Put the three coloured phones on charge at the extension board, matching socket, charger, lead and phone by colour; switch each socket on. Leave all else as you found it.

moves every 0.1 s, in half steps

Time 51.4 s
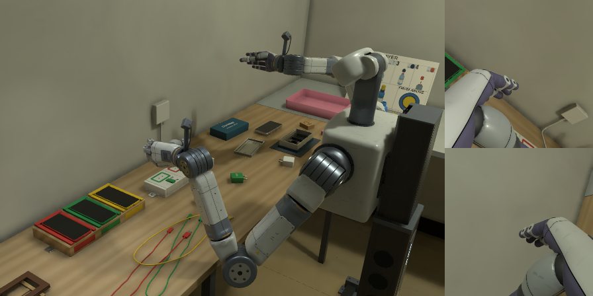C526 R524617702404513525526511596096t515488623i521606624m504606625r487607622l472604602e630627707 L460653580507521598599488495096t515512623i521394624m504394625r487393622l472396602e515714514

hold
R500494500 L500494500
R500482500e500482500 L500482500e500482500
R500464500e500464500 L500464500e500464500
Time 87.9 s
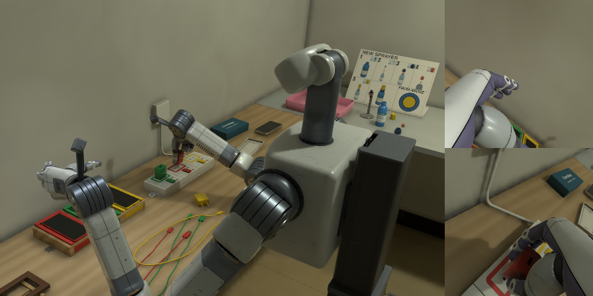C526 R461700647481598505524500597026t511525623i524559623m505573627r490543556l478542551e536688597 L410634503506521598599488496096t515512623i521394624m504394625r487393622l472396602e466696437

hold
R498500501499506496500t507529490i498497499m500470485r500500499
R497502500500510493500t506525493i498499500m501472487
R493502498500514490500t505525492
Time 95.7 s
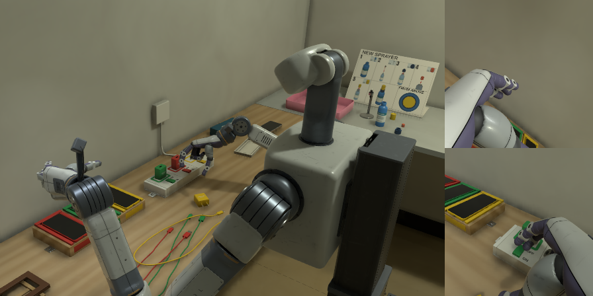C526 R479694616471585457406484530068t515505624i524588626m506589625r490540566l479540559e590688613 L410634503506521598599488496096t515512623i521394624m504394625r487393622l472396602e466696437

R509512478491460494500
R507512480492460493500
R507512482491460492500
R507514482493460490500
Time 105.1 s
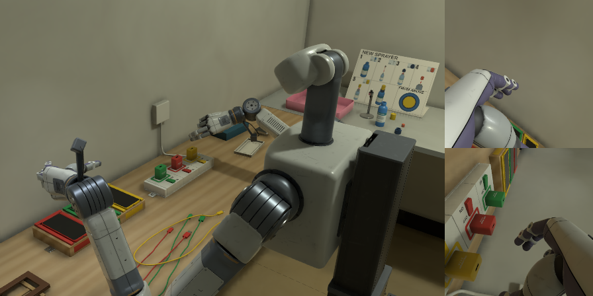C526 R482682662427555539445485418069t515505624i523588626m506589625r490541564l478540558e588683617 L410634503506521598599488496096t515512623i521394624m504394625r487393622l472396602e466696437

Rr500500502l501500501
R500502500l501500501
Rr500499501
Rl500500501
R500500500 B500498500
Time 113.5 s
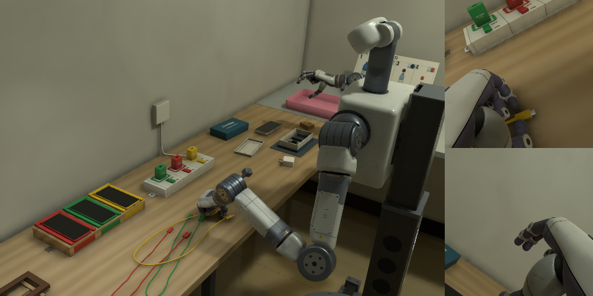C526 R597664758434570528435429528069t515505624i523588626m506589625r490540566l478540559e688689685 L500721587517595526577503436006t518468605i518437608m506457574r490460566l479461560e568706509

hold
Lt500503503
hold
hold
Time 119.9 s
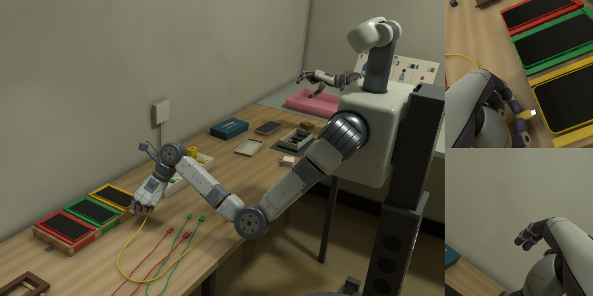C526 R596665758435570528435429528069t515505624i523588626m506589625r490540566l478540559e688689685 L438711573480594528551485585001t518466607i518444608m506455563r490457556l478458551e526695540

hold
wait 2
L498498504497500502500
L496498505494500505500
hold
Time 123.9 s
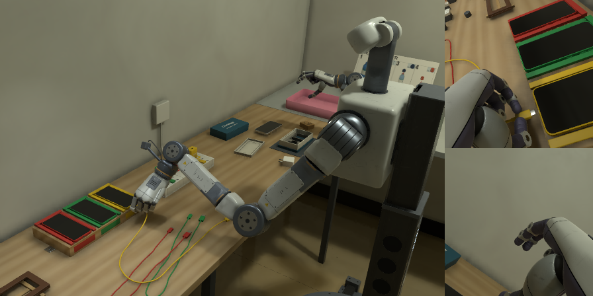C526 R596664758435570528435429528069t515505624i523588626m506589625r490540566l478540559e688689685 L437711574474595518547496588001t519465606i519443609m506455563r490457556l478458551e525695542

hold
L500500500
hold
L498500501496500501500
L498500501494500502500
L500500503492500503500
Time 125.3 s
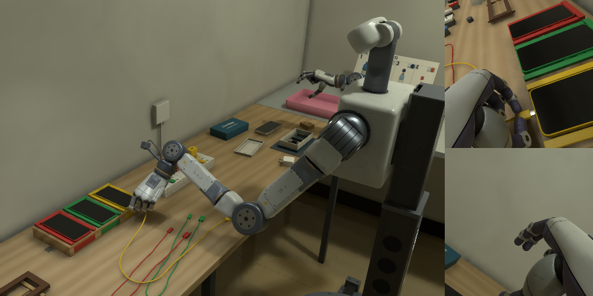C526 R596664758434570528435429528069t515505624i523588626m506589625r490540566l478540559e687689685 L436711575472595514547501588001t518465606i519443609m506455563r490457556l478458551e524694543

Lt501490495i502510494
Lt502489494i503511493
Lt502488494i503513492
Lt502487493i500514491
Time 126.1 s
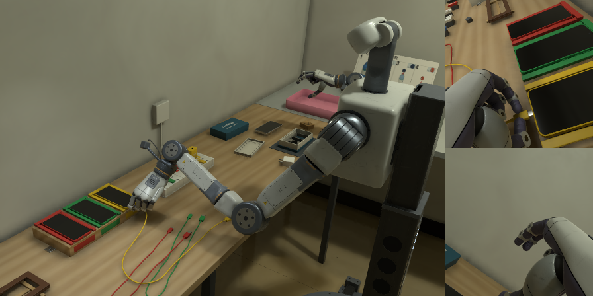C526 R596664758435570528435429528069t515505624i523588626m506589625r490540566l478540559e688689685 L436711575472595514547501588001t518465606i522443609m506455563r490457556l478458551e524694544

Lt502492495i501509494
Lt502490495i497510493
Lt500493498i498506497
Lt500492497i500508496
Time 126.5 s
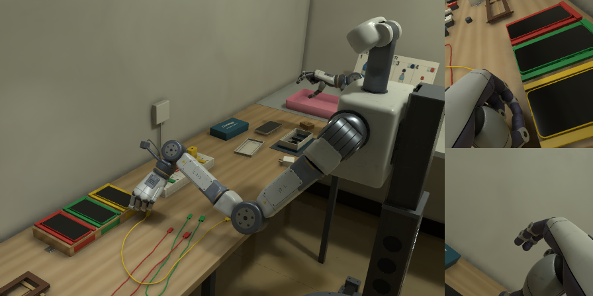C526 R596664758435570528435429528069t515505624i523588626m506589625r490540566l478540559e688689685 L435711575472595514547501588000t518459604i519449606m506455563r490457556l478458551e524694544

Lt500499503i500500502m500502512r500503510l501503508
Lt500498502
Lt500497502
Lt501496498i501506497m500499501r500500501
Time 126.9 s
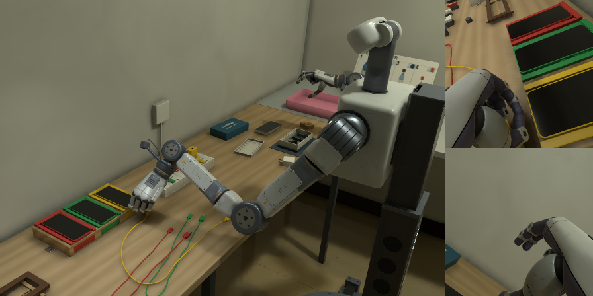C526 R596664758435570528435429528069t515505624i523588626m506589625r490540566l478540559e688689685 L435711575472595514547501588000t517459607i519447609m506457574r490460566l479461559e524694544

Lt500499499i500504498m500500497r500500497l501500497
hold
Li500503498m500500497r500500497
Lt501498499m500500497r500499498l500499499
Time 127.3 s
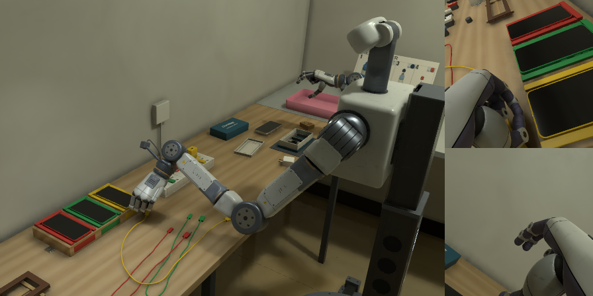C526 R596664758435570528435429528069t515505624i523588626m506589625r490540566l478540559e688689685 L435711575472595514547501588000t517460606i519449608m506456571r490460562l479461556e524694544

Li501502498l500499499
Lm500500498r500499499l500499499
hold
Lt500499499
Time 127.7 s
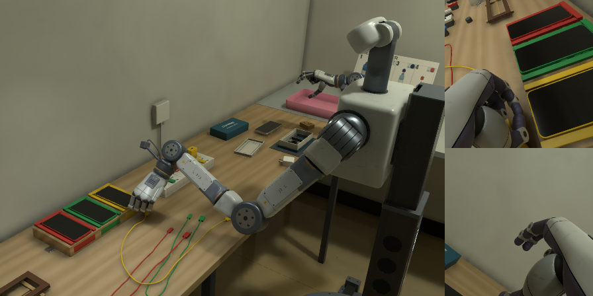C526 R596664758435570528435429528069t515505624i523588626m506589625r490540566l478540559e688689685 L435711575472595514547501588000t518460606i520448608m507456568r490459561l479460555e524694544

hold
hold
hold
hold
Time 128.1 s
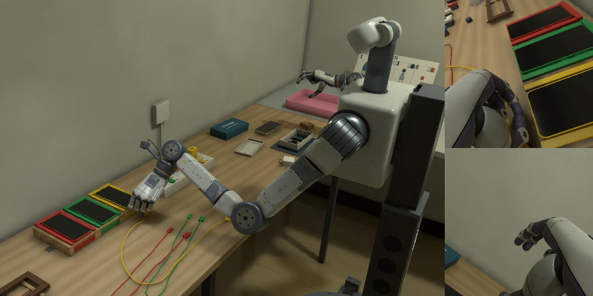C526 R596664758435570528435429528069t515505624i523588626m506589625r490540566l478540559e688689685 L435711575472595514547501588000t517460606i520448608m507456568r490459561l479460555e524694544

hold
hold
L498500501501498494500
L495498504500496487500
L494498505500496487500
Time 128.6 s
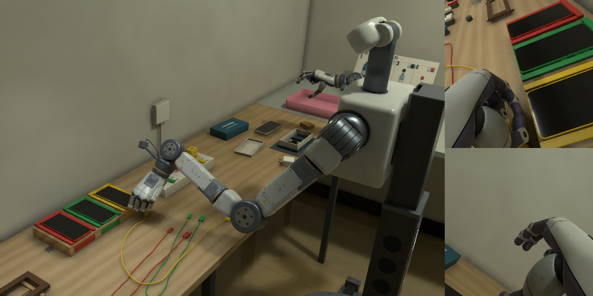C526 R596664758435570528435429528069t515505624i523588626m506589625r490540566l478540559e687689685 L435711575475596514546499589000t517460606i520448608m507456568r490459561l479460555e523693545

hold
hold
hold
L500478500
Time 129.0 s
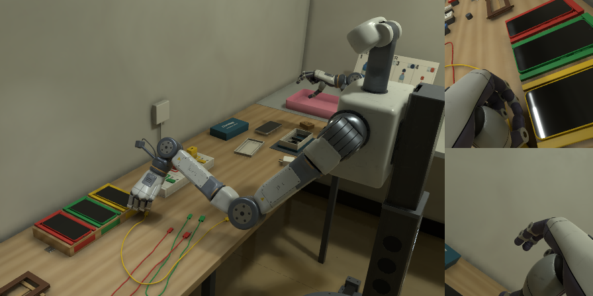C526 R596664758435570528435429528069t515505624i523588626m506589625r490540566l478540559e688689685 L435711576478597514545497589000t517460606i520448608m507456568r490459561l479460555e522692547

L500456500
L500446500
L500456500
L500474500
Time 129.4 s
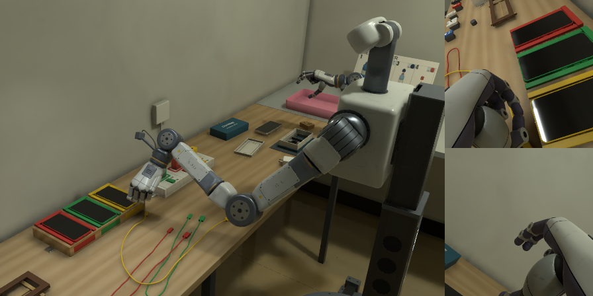C526 R596664758435570528435429528069t515505624i523588626m506589625r490540566l478540559e688689685 L435702576478597514545497589000t517460606i520448608m507456568r490459561l479460555e519689547

Li500501499
L500500500
hold
Li500502499
Lt503499500i500498501m500500501
Lt521489501i498481511m499500517r500501504l501500501
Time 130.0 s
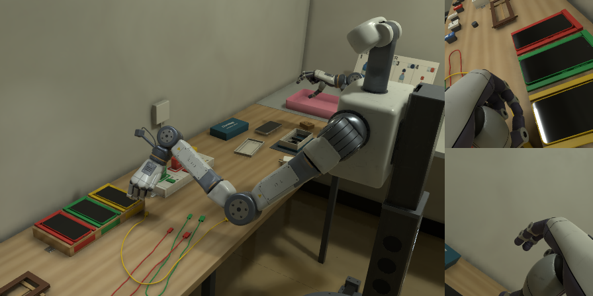C526 R596664758435570528435429528069t515505624i523588626m506589625r490540566l478540559e688689685 L435701576478597514545498589000t518460606i519448608m507456568r490459561l479460555e519689548

Lt538475495i497441510m498480547r499496534l501503513
Lt540462484i504420492m497429552r495458558l494485541
Lt523456473i507438481m499398518r490404535l483443544
Lt502460470i509471482m500419489r493403500l479418514
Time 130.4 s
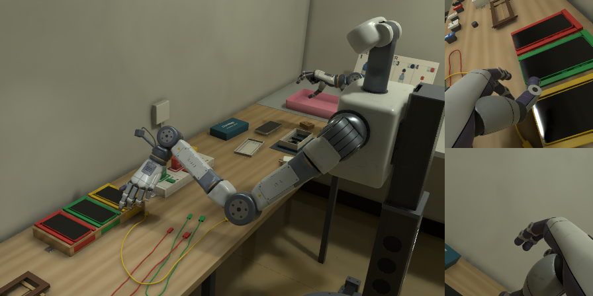C526 R596664758435570528435429528069t515505624i523588626m506589625r490540566l478540559e688689685 L435701576478597514545497589029t564423593i521367608m504389626r484415621l473444599e519689548

Lt492474481i505491491r499441478l486439492
Lt497490492i501499499m500492494l496476488
Lt498503504i494521515m500519511r501505504l500498498
Lt495520512i491554526m500567515r502550521l503521511
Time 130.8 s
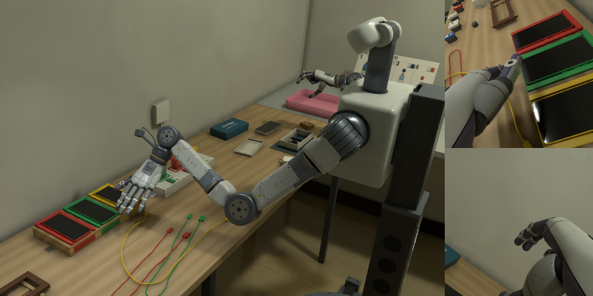C526 R596664758435570528435429528069t515505624i523588626m506589625r490540566l478540559e688689685 L435701576478597514545498589021t559399576i523368609m504358613r483358602l459384592e519689548

Lt484534513i493576518m501595482r506591500l512560506
Lt472544503i498563504m502575456r507587460l516570480
Lt471538494m502533458r504548451l513549458
Lt481523494l509517464
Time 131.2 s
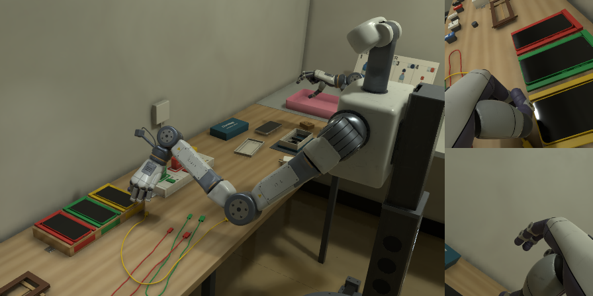C526 R596664758435570528435429528069t515505624i523588626m506589625r490540566l478540559e688689685 L435701576478597514545498589000t532444585i517448626m506456583r490459578l475459577e519689548

Li500505499m500502493
Lt497502498i500502500m500500495r500500494l501500495
L500496500497502500500t498502499i500502499r500499495
L502490503492508503500l500500499
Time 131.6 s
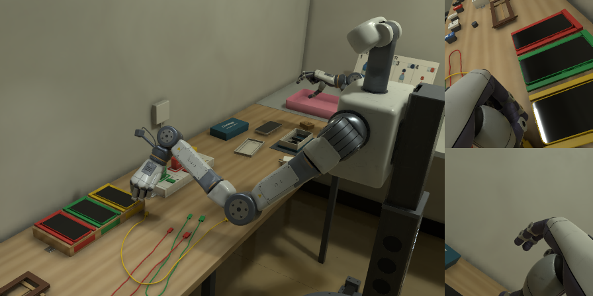C526 R596664758435570528435429528069t515505624i523588626m506589625r490540566l478540559e688689685 L435701576478597513545498589000t523454581i517452625m506457575r490460567l478461560e519689548

L505488504485516506500
L508494507478522507500t499501499
L509500506472526509500
L509506508470526510500
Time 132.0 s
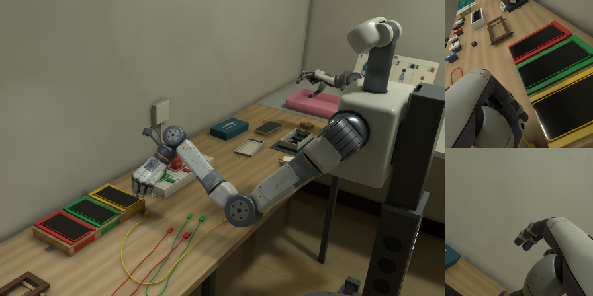C526 R596664758435570528435429528069t515505624i523588626m506589625r490540566l478540559e688689685 L436700576475597503556512582000t521456580i517452624m506457575r490460566l478461560e519689544

L510510507471528512500
L512516509473528510500
L512518509473528510500e511504462
L509520508472528509500
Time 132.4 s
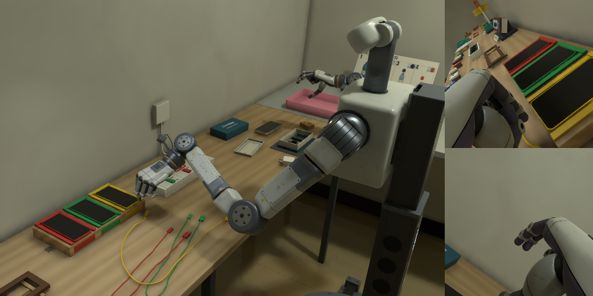C526 R596664758435570528435429528069t515505624i523588626m506589625r490540566l478540559e687689685 L438702578467594490569531566000t521456580i517452624m506457575r490460566l478461560e522691538

L509524508470528510500
L509526506473526510500
L508526504477522510500
L505526504482518506500
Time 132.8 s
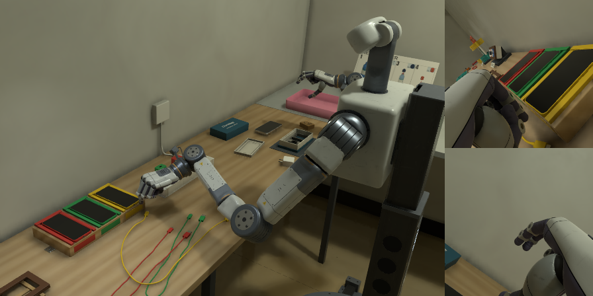C526 R596664758435570528435429528069t515505624i523588626m506589625r490540566l478540559e687689685 L439707578458588479576547545000t521456580i517452624m506457575r490460566l478461560e524692531

L502520503490510503500
hold
hold
hold
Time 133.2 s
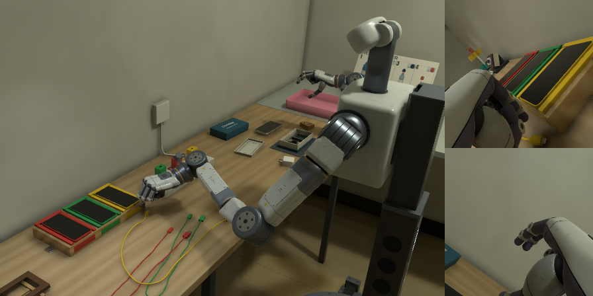C526 R596664758435570528435429528069t515505624i523588626m506589625r490540566l478540559e687689685 L439709579456587477577550539000t521456580i517452624m506457575r490460566l478461560e525692530

L500518500
L498536501
L498540501
L500530500
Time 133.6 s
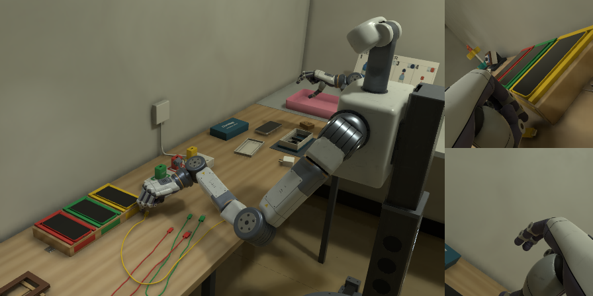C526 R596664758435570528435429528069t515505624i523588626m506589625r490540566l478540559e687689685 L439715579456587477577550539000t521456580i517452624m506457575r490460566l478461560e526693530

L513518500
L527510500
L538502497
L541502491i499497501e515504474
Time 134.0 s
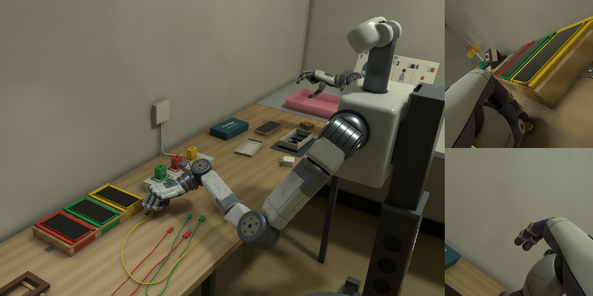C526 R596664758435570528435429528069t515505624i523588626m506589625r490540566l478540559e687689685 L445717579456587477577550540000t521456580i517451624m506457575r490460566l478461560e529695529

L542500486
L537496482
L525478486i500498501
L514458492i501504499
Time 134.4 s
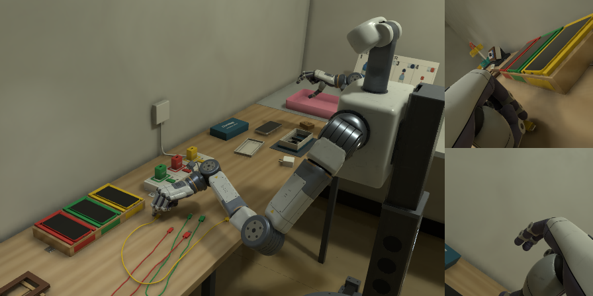C526 R596664758435570528435429528069t515505624i523588626m506589625r490540566l478540559e687689685 L451714576456587477577550540000t521456580i517448626m506457575r490460566l478461560e531695523

L506448498i501504499
L500452500
L498470501
hold
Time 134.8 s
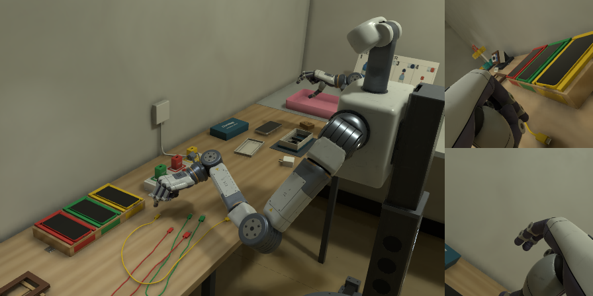C526 R596664758435570528435429528069t515505624i523588626m506589625r490540566l478540559e687689685 L451706576456587477577550540000t521456580i518452625m506457575r490460566l478461560e529694523

hold
hold
Lt500500502i499497501
Lt499501516i498483504
Lt497518538i497467504
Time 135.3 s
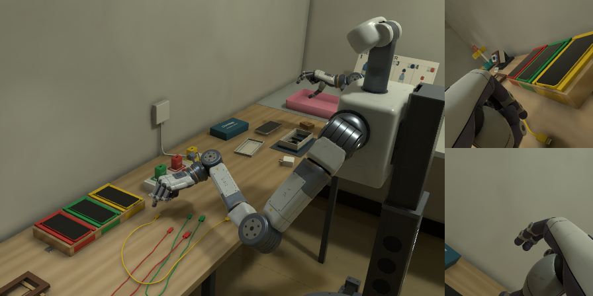C526 R596664758435570528435429528069t515505624i523588626m506589625r490540566l478540559e687689685 L451706576456587477577550540000t520456591i516442627m506457575r490460566l478461560e529694523

Lt495546540i499457500l501500500
Lt496551524i500462496
Li501477496
Lt499517498i500485496
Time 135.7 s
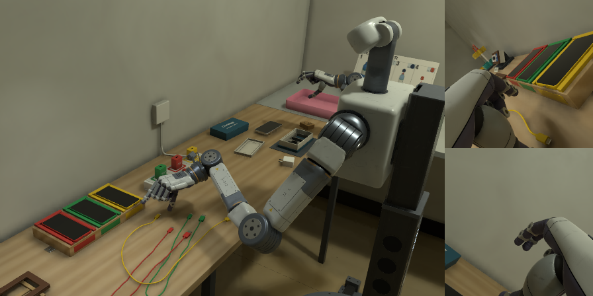C526 R596664758435570528435429528069t515505624i523588626m506589625r490540566l478540559e688689685 L451706576456587477577550540063t516507624i516401626m506457575r490460566l478461560e529694523

hold
hold
hold
L500494497503508498500t500489501i500512500
L499488496505516494500
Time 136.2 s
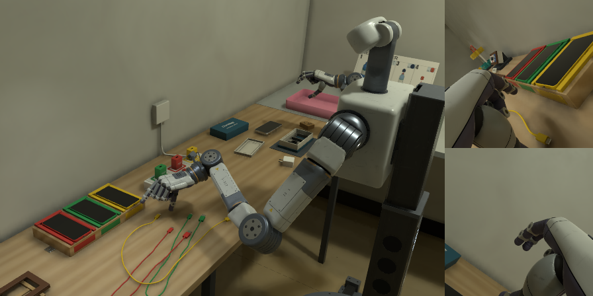C526 R596665758435570528435429528069t515505624i523588626m506589625r490540566l478540559e688689685 L451706576456587480579549538059t515506624i515405626m506457575r490460566l478461560e529694523

L497488490509524488500t500487500i500511498e499476453
L496494491511528484500t500489494i500512485
L494498489512532483500t500488488i501512483
L496502491514534482500t501489484i501509487
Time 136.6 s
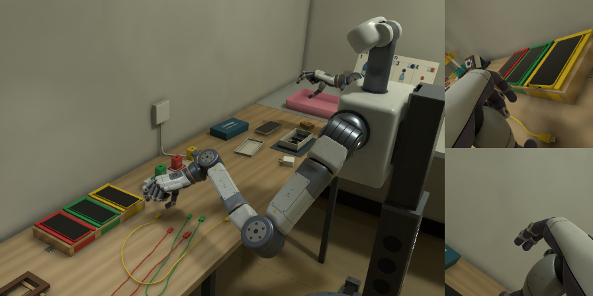C526 R596664758435570528435429528069t515505624i523588626m506589625r490540566l478540559e687689685 L451705574463593494589538524035t516489616i516422610m506457575r490460566l478461560e530689513

L496504488514534482500t501490488i501509495
L496506488513534480500t501488493i501510499
L494508489513534480500t500490498i501512500
L494508492514534482500t501489499i501505500
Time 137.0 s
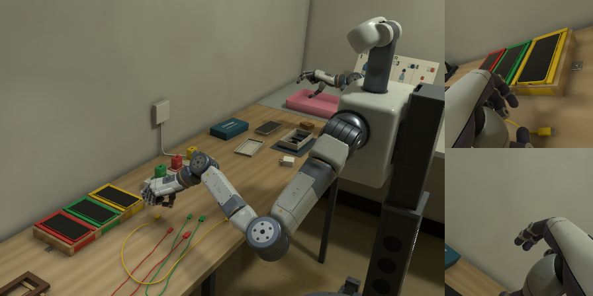C526 R596664758434570528435429528069t515505624i523588626m506589625r490540566l478540559e687689685 L450706573476597509597524505015t517476607i517434608m506457574r490460566l478461560e531682502

L494510492514534482500i501504500
L496512491514534482500e500454457
L494514492514534482500t499504500i500504499e496454465
L495516494514534482500t500495497i502511495m500500497r500500498l501499498
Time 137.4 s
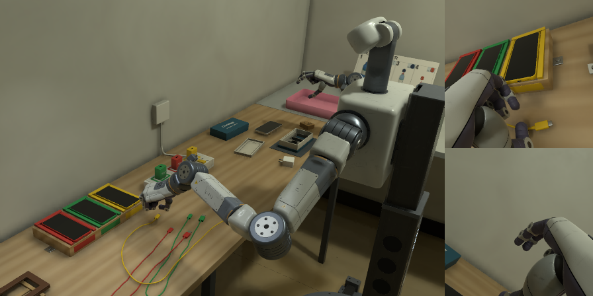C526 R596664758434570528435429528069t515505624i523588626m506589625r490540566l478540559e687689685 L450709572491597522598512483010t517472606i518438607m506457574r490460566l478461559e532674494

L496516495512532483500t500499499i500502499m500499500r500501500l501500500
L498516497512530483500t501490497i501507497m500500499r500500498l500500499
L497516500510524487500t500501502i498494503m500500502r500500501l500500501
L498516501508516491500m500500501
